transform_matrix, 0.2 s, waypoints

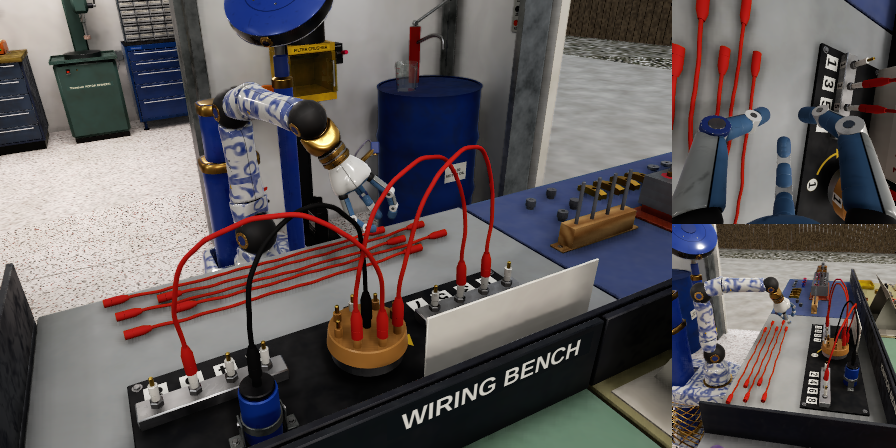R 428 175 129, 27 47 -84, 94 -30 13, 38, tips 0 -27 147, 24 14 146, -24 13 146. Base. Camera 1258 -283 592, -82 36 -45, 42 91 -4
matrix: 0.190 0.944 0.269 0.428 0.828 -0.301 0.473 0.175 0.528 0.133 -0.839 0.129; gripper: 0.038; thumb: 0.000 -0.027 0.147; index: 0.024 0.014 0.146; middle: -0.024 0.013 0.146
base: 0.000 0.000 0.000

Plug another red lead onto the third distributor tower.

matrix: -0.022 0.998 0.063 0.407 0.892 -0.009 0.452 0.251 0.451 0.066 -0.890 0.071; index: 0.025 0.014 0.146
base: 0.000 0.000 -0.001
